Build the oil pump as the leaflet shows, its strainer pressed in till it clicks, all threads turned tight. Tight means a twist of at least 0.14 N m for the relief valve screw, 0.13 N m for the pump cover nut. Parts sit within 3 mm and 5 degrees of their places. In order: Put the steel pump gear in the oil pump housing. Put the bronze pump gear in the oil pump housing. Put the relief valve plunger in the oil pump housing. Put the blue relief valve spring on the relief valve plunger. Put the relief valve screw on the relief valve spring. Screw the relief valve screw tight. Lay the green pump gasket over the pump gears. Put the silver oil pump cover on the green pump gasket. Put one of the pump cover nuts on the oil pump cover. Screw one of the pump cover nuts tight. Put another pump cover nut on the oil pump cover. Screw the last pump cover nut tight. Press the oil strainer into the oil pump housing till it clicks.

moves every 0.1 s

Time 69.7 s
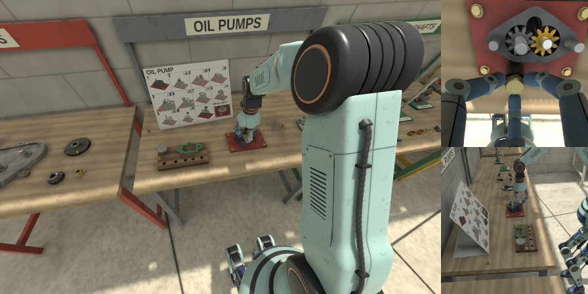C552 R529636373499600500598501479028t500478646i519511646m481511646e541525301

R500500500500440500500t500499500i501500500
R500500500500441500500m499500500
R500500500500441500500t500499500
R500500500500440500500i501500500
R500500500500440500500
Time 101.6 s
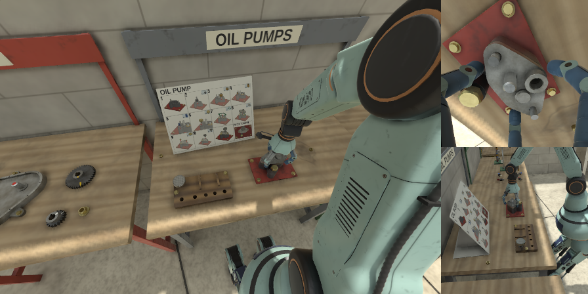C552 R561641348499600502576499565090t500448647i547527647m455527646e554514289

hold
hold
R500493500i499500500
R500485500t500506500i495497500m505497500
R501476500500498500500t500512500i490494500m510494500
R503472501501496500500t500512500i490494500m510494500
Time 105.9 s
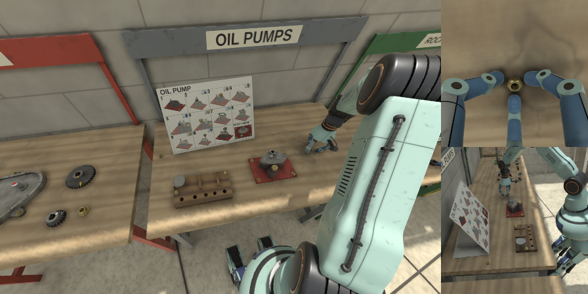C552 R615653372500600501411499546031t500476647i520511646m480512646e580536313

hold
Rt500505500i496498500m504498500
Rt500505500i496498500m504498500
Rt500505500i496498500m504498500
Rt500505500i496497500m504498500
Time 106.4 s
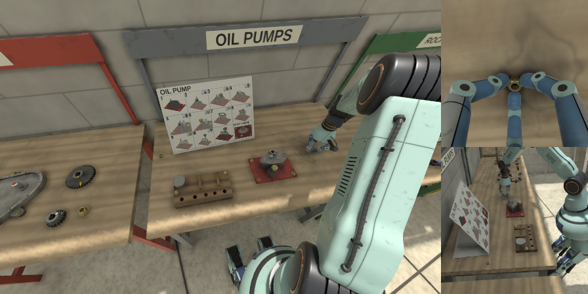C552 R615653372500600501411499546017t500484647i514508646m485509647e580536313

R500500500t500505500i496497500m504498500
Rt500501500i499499500m501499500
R500501500t500503498i495497497m505497497
Rt500505496i493496495m507495495
Rt500505497i493496496m507496496
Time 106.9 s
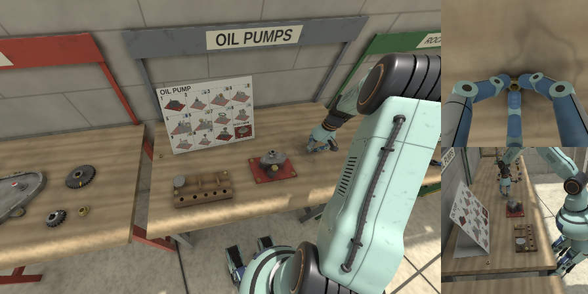C552 R615653372499600501411499546013t500486646i512507646m487507646e580536313

hold
Rm506497497
hold
R500499500
R498495499500499500500
R495490498500498500500
R488485495500494500500
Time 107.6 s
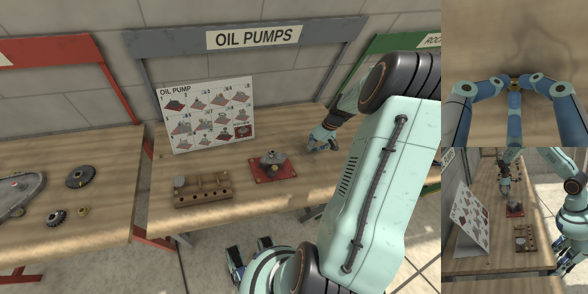C552 R614651372499600501411499545013t500486646i512507646m487507646e579535312

R480481491500489500500
R469477485500481500500
R459475481500474500500
R452474478500469500500
R450475476499466500500
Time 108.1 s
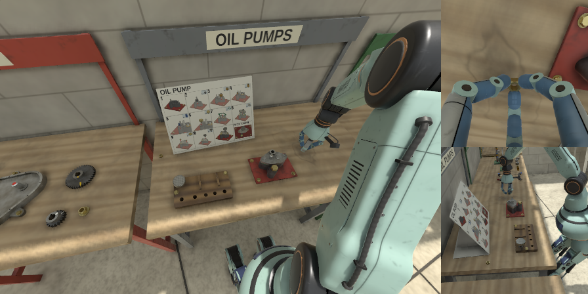C552 R596639363500600502400500508013t500486646i512507646m487507646e568522300

R452478477499469500500
R456482480499475500500
R463488484499482500500
R471494487499488501500
R483501492
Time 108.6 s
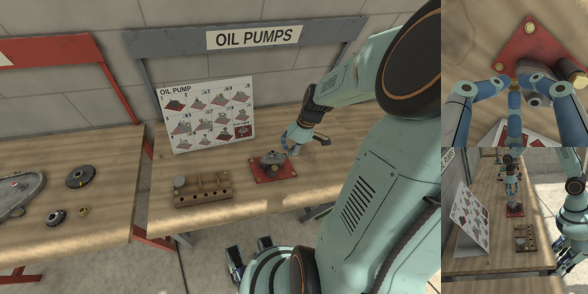C552 R574631353500600501406501466013t500486646i512507646m487507646e557513287

R492504497
R497504499
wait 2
R500500500
hold
R500501500
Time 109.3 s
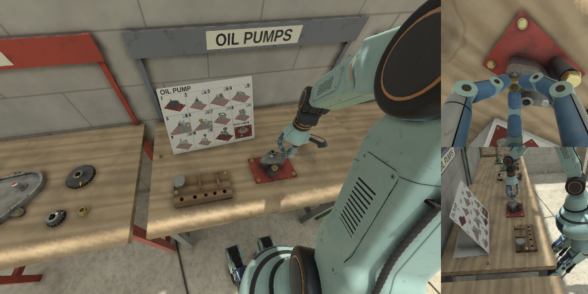C552 R572632352500600500406500465013t500486646i512507646m487507646e557513287

R500502500
R500503500
R500504500
R500504500501499500500
R500504500
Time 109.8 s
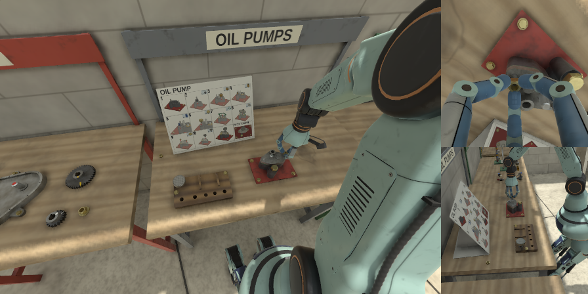C552 R572634352499600501406500465013t500486646i512507646m487507646e557513288

R500505500500500500500
R500505500
R500504500
R500504500
hold
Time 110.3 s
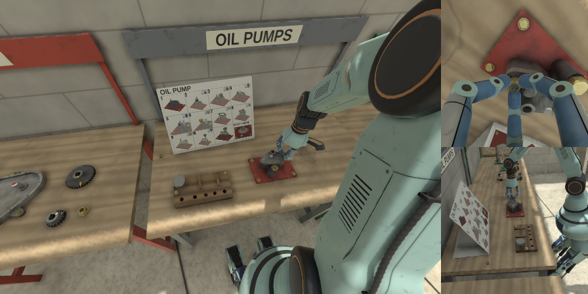C552 R572636352499600501406500465013t500486646i512507646m487507646e557514289

R500501500
R500500500
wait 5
R500500500500525500500
R500501500500549500500t500506498i493495497m507496497
R500501500500557500500
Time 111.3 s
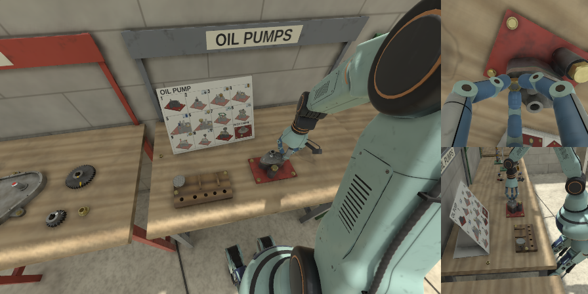C552 R572636352500600501400500499013t500486646i513507646m488508646e557514289

R500500500500559500500
R500500500500559500500t500505498i493497497m506496497
R500501500500559500500t500504498i495498497m504497498
R500501500500559501500t500503499i496499498m502497499
R500501500501558501500t500502499i497499498m501498499
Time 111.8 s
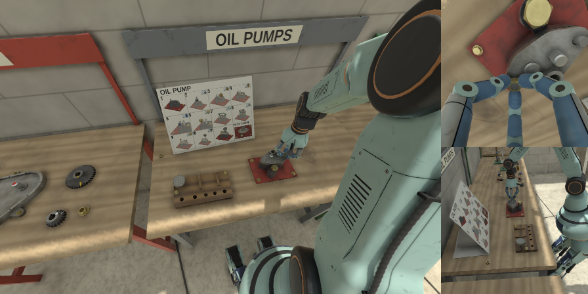C552 R572636352500600500455499589013t500486646i513507646m487508646e557514289

R500501500500559500500i497499499
R500501500500558500500t500502499
R500501500500559500500i496499499m502497499
R500500500500559500500t500504498i494498498m504496498
R500501500500558500500
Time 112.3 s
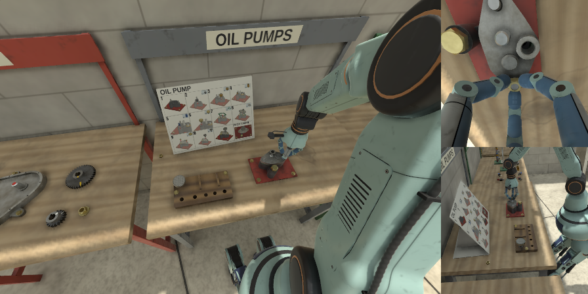C552 R572636352500600500560500580014t500486646i513507646m487508646e557514289

R500501500501560500500
R500500500501559500500
R501500500500559501500
R501501500500560501500
R500501500500560500500
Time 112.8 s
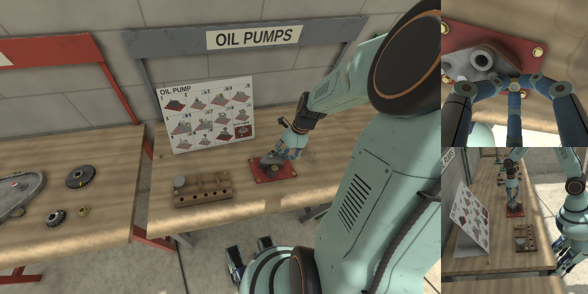C552 R572636352499600500598501481013t500485646i513507646m487507646e557514289

R500500500500558500500
R500500500500559500500
R500501500500559500500
R500501500500555500500t500503499i496498498m503498499
R500500500500534500500t500501500i499499500m501499500
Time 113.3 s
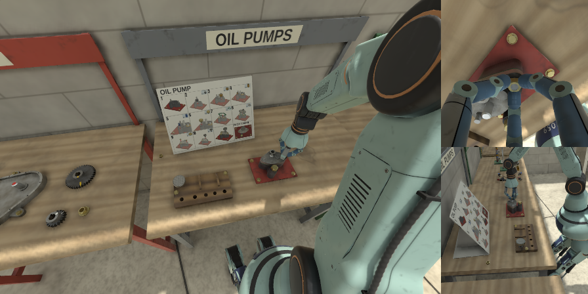C552 R572636352499600500529501404013t500485646i513507646m487507646e557514289

R500500500500507500500t500499500i501501500m499501500
R500500500500485500500t500497500i503502500m497501500
R500500500500468500500t500495500i504503500m496502500
R500500500500455500500
R500500500500445499500i503502500
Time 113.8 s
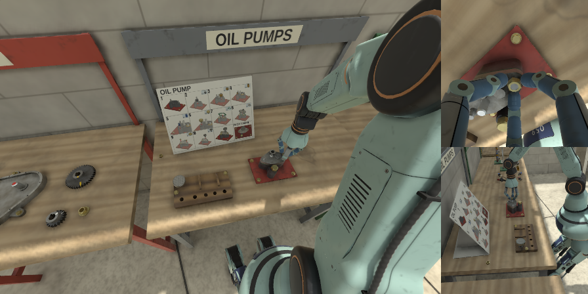C552 R572636352499600500559501419022t500481647i516509647m484509647e557514289

R500500500500440499500
R499500500500440500500t500499500m499501500
R500500500500441500500
R500500500500441500500
R500501500500441500500
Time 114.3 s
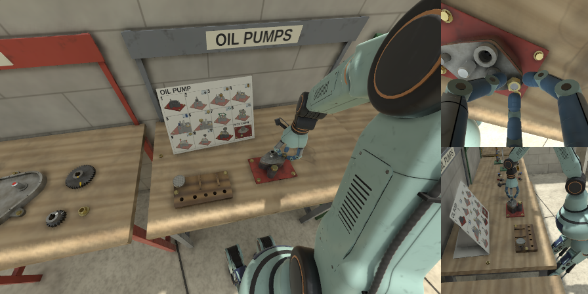C552 R572636352500600501598500518025t500480646i518510647m482510647e557514289

R500501500500440500500t500499500
R500501500499441500500
R500501500499441499500
R500500500500441499500
R500499500500440500500
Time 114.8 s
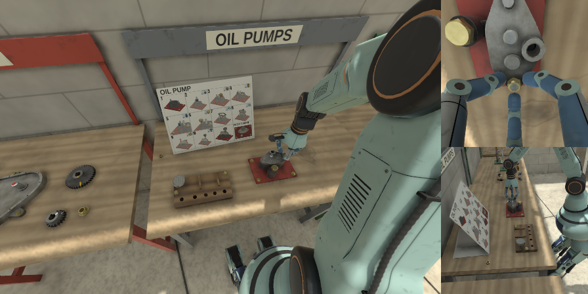C552 R572636352500600501527499596026t500479646i518510647m482510647e557514289

R500500500500440500500
R500500500500439500500
R500500500500440500500
R500500500500441499500
R500500500500440499500
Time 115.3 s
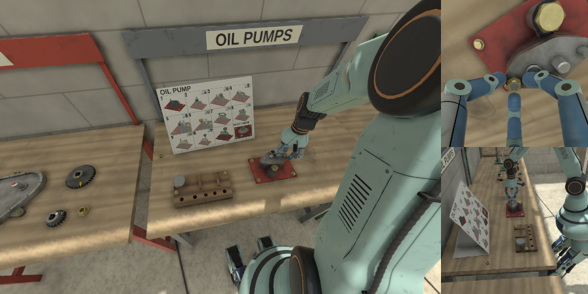C552 R572636352500600501425499566026t500479646i518510646m482510647e557514289

R500500500499440500500
R500500500499440500500
R500500500500440499500t500505500i496498500m504498500
R500500500501441499500
R500500500500449500500i496498500m505497500
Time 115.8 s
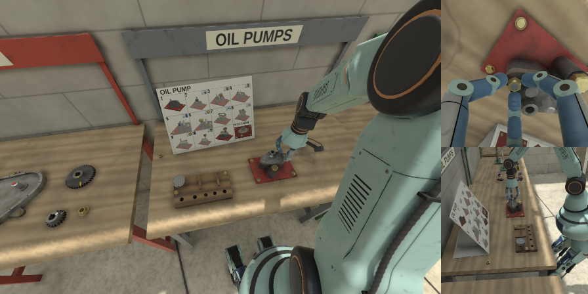C552 R572636352500600501404500471022t500481646i516510647m483510647e557514289

R500500500500490500500t500502499i498498499m503498499
R500500500500534500500t500506497i492495496m509495496
R500500500500554500500t500511495i486492492m514492492
R500500500500559501500t500513494i484492491m516490490
R500500500500558501500m515491491
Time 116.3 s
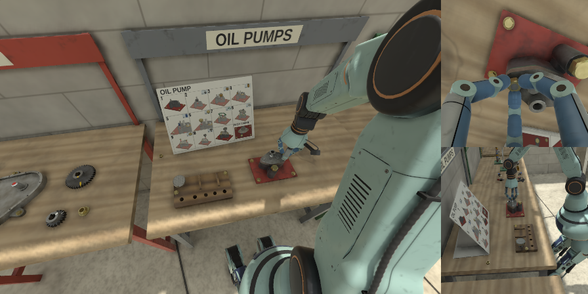C552 R572637352500600501400500507013t500485645i513507645m488507646e557514289

R500500500500559500500t500511495
R500500500500557500500i486492492
R500500500500558500500
R500500500500559500500
R500500500500559500500
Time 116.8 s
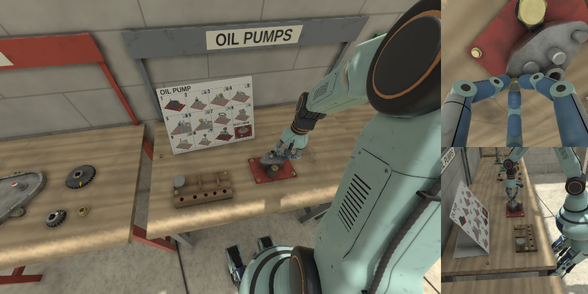C552 R572637352500600500451500587012t500486645i512507645m488507646e557514289

R500500500501558501500
R500500500501558501500
R500499500500559500500
R500500500500559500500
R500500500500558500500
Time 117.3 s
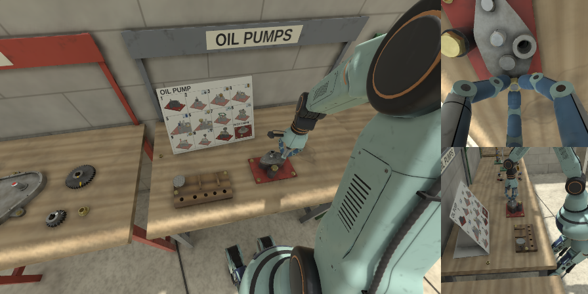C552 R572637352500600501564499576012t500486646i512507645m488507646e557514289

R500499500500557501500t500510495i487492493m514492492
R500500500500558501500
R500500500500559500500
R500500500500558500500
R500500500501559500500
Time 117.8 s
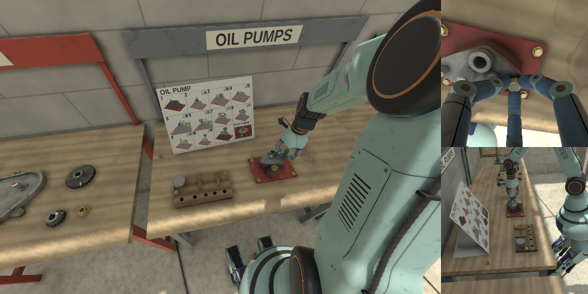C552 R572637352499600500598501478012t500486646i512507646m488507646e557514290

R500500500500558500500i488493493m513493492
R499500500500558500500
R500500500500559500500t500509496m513493493
R500500500500555500500
R500500500500535500500
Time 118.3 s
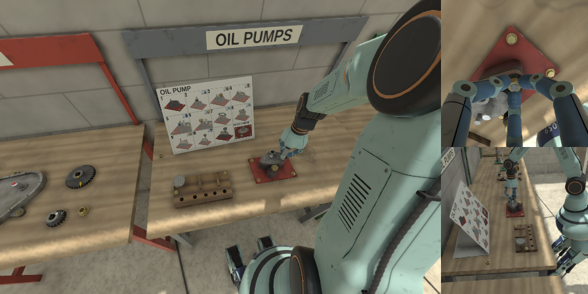C552 R572637352500600501528501404013t500486646i512507646m488507646e557514290

hold
hold
hold
Rt500505498i494496497m506496497
R500500500500496500500t500499500i499500500m501500500
R500500500500477500500t500498500i502501500m498501500
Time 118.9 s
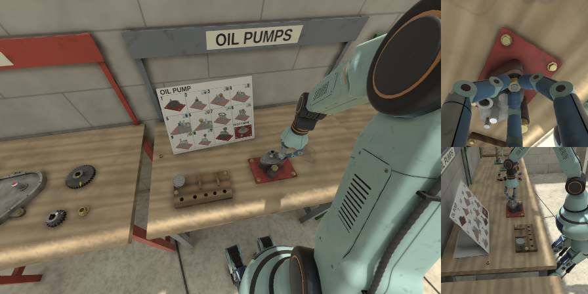C552 R572637352500600501520501402014t500485646i512508646m487507646e557514289

R500500500500456500500t500496500i504502500m497502500
R500500501500446500500
R500500501500447500500t500500501i501500500m500501500
R500500500500456500500t500505499i494496498m507496498
R500500500500468500500t500510496i487492494m513493494
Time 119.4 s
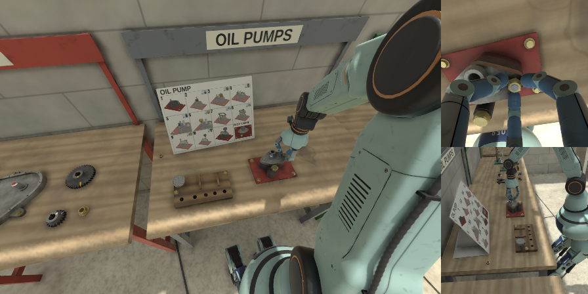C552 R572637352499600501588501453018t500483646i515509646m485508646e557514290

R500500500500483500500t500512494i484491492m517490491
R500500500500497500500
R500500500500512500500t500506498i492495496m510495495
R500500500500524500500
R500500500500538500500m510496495
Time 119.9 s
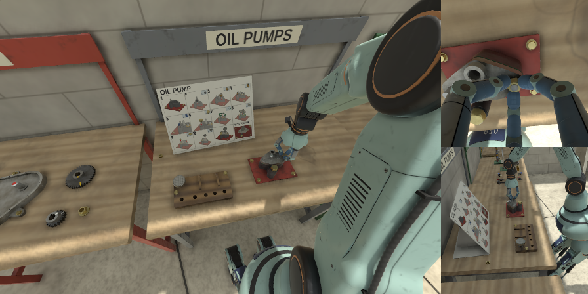C552 R572637352500600501587501450013t500485646i512507645m487506646e557514290

R500500500500550500500t500506497
R500500500500554500500t500507496i491494495m511495494
R500500500500551500500t500506497i492495496m509496495
R500500500500533500500t500502500i497498499m503498499
R500500501500508500500t500499500i501501500m499500500
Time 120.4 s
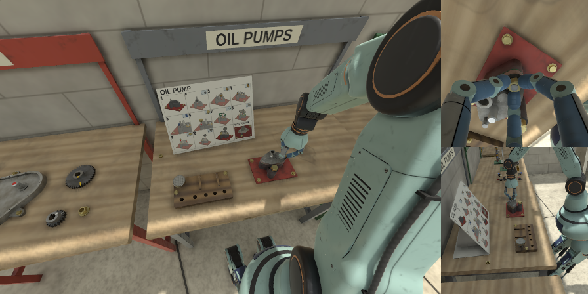C552 R572637352500600501519501402014t500485646i513507646m487507646e557514290

R500500501500478500500t500497500i503502500m497502500
R500500500500456500500t500496500i503502500m497502500
R500500500500447500500
R500500500500447500500t500503501i498499501m503499501
R500500500500456500500t500503499i497498499m505498498
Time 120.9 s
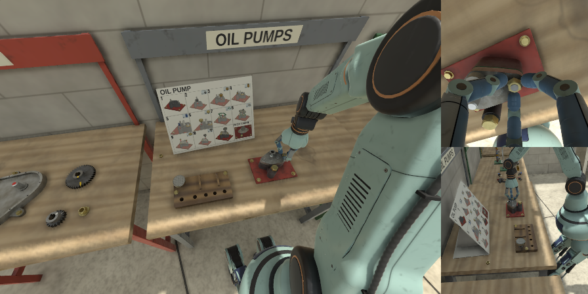C552 R572637352499600500579501439021t500481646i516509646m484509646e557514290

R500500500500467500500t500503500i498498500m503499500
R500500500500483500500t500502498i497498498m505498497
R500500500500497500500t500507497i491495495m510495495
R500500500500511500500t500511494i486492491m515491491
R500500500500524500500i486492492
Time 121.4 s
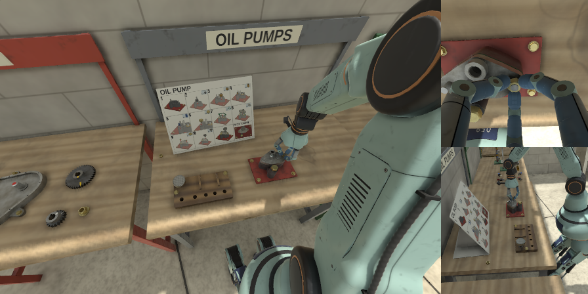C552 R572637352500600500592501460013t500485645i513507645m487507646e557514290

R500500500500539500500t500506497i492496496m509495495
R500499500500550500500t500505498
R500499500500555500500t500506498i491495496m509495495
R500500500500552500500t500505498i493496496m508495496
R500500500500531500500t500502499i497499499m503498499
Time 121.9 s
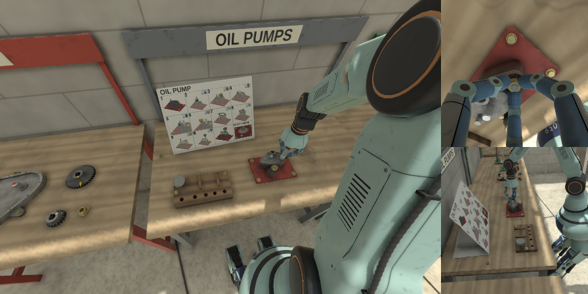C552 R572637352499600500528501404013t500485645i513507645m487507645e557514290

R500500500500507500500t500499500i501501500m499500500
R500500500500478500500t500497500i502501500m498501500
R500500500500457499500
R500500500500447499500
R500500500500446500500t500502501i499499501m502500501
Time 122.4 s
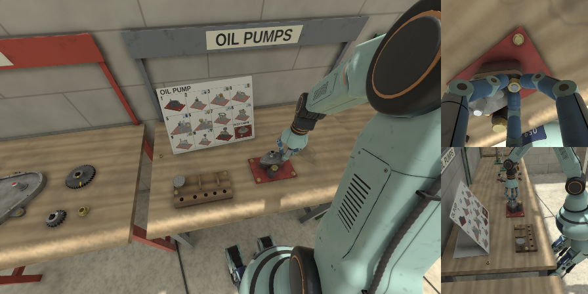C552 R572637352500600501566500425018t500482645i515508645m485508646e557514290

R500500500500455500500t500502500i498499500m504499499
R500500500500467500500t500506497i492495496m510495495
R500500500500483500500t500510495i486492492m515492491
R500500500500497500500t500510495m514492492
R500500500500512500500t500510496i487492493
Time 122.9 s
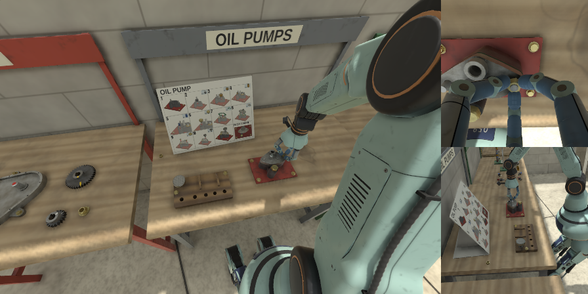C552 R572637352500600501594500466013t500485645i512507645m488507645e557514290

R500499500500524500500t500506498i492495496m509495496
R500499500500539501500
R500500500500550501500
R500500501500555500500t500506497i491495495m510494495
R500500501500552500500t500505497i492496496m508495496
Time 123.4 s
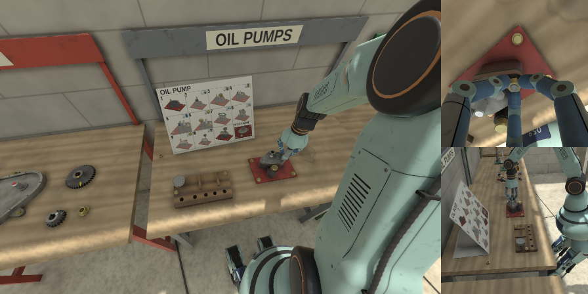C552 R572637352500600501544501410013t500485645i513507645m487507646e557514290

R500500500500531500500t500502499i497498499m503498499
R500500500500507500500t500499500i501500500m499500500
R500500500500479500500t500497500i503501500m497502500
R500500500500456499500t500497500
R500500500500447499500i502501500
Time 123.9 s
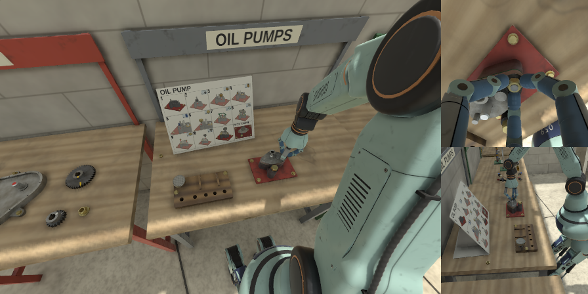C552 R572637352500600501541501409017t500483645i514508645m485508646e557514290

R500500500500447500500t500502501i498499501m502499500
R500500500500455500500i498499501
R500500500500468500500m503499501
R500500500500483500500t500501499i498499499m503499499
R500500500500497500500t500505497i492495495m508495495
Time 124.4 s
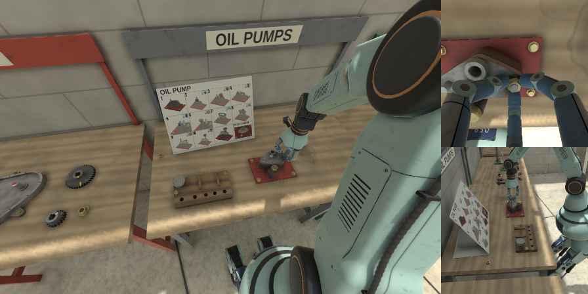C552 R572637352500600501594500465017t500484646i514508647m486508647e557514290

R500500500500511500500t500509495i488493492m512493492
R500500500500524500500t500506497i491495495m509495495
R500500500500539500500t500507497i490495495m510494495
R500499500500550500500t500507497
R500499500500555501500t500508497i489494495m511494494
